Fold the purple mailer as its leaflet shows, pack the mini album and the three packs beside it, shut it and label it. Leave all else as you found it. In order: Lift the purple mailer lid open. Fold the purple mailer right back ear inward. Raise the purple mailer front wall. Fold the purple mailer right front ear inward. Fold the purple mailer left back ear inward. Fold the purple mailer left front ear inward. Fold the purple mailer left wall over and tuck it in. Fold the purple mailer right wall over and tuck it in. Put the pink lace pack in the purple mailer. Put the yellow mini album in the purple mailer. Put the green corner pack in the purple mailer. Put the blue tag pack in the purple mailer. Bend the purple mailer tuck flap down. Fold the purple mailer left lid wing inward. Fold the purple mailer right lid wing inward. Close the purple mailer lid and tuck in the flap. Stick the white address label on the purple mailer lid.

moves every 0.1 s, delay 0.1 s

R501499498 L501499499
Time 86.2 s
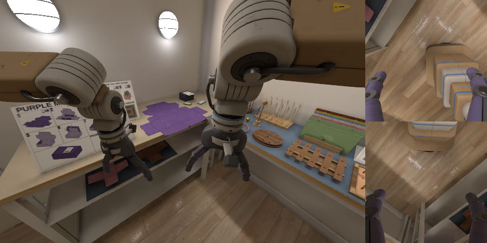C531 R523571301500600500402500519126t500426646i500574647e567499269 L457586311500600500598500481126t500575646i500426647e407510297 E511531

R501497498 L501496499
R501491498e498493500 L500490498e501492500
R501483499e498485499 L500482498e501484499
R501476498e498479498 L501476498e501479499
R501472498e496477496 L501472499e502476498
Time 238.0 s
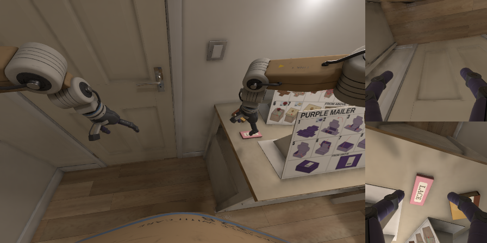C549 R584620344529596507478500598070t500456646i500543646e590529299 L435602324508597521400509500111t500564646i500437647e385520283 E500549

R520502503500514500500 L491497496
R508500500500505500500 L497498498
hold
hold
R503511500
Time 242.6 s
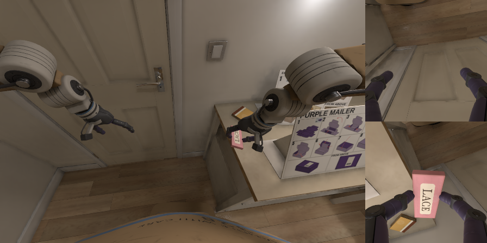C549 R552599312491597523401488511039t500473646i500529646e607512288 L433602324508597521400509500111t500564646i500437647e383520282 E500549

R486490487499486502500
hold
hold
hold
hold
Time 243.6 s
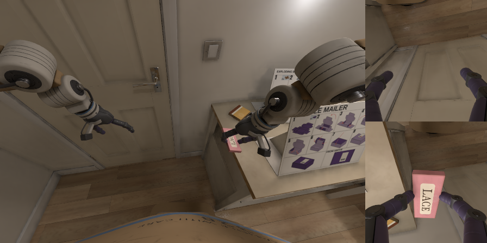C549 R548597309486597521401486499039t500473646i500529646e606510289 L433602324509597521400509500111t500564646i500437647e383520280 E500549

B496502439
B496502430
B496502425
B495503423
B495503425
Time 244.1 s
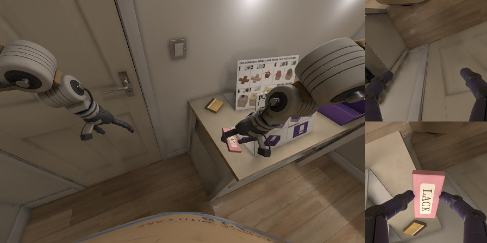C549 R548597309486597521401486499039t500473646i500529646e607510287 L433602324508597521400509500111t500564646i500437647e383520281 E500549

B496502431
B497502441
B497502452
B498501466
B499500482
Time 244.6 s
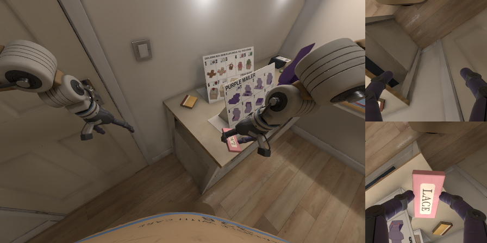C549 R548597309486597521401486499039t500473646i500529646e607510288 L433602324508597521400509500111t500564646i500437647e383520281 E500549

B500500491
B501500488
B502500478
B503500466
B504500454
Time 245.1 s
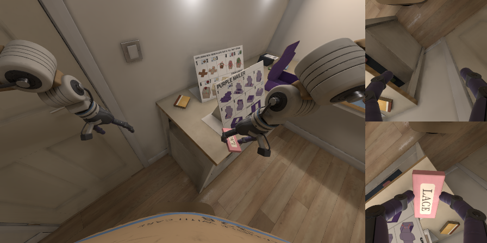C549 R548597309486597521401486499039t500473646i500529646e606510289 L433602324509597521400509500111t500564646i500437647e383520280 E500549

B505500445
B506500437
B507500428
B508500424
B508500420
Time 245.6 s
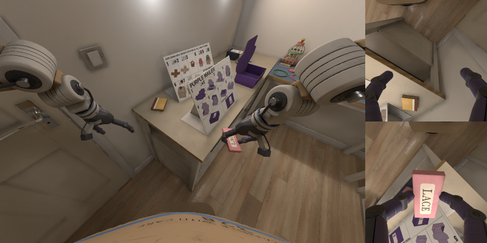C549 R548597309486597521401486499039t500473646i500529646e605510290 L433602324509597521400509500111t500564646i500437647e382520278 E500549

B508500417
B508500419
B508500420
B507500426
B506500432
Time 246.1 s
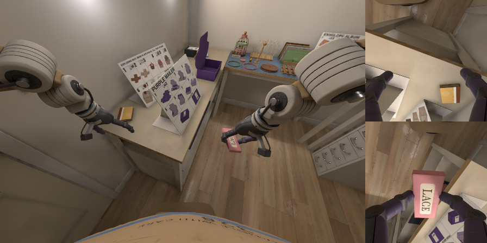C549 R548597309486597521401486499039t500473646i500529646e607510287 L433602324508597521400509500111t500564646i500437647e383520282 E500549

B506500438
B505500448
B504500458
B503500470
B502500482
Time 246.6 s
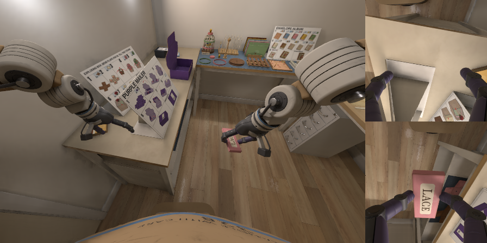C549 R548597309486597521401486499039t500473646i500529646e607510287 L433602324508597521400509500111t500564646i500437647e383520282 E500549

hold
hold
hold
hold
L490503504501498501500
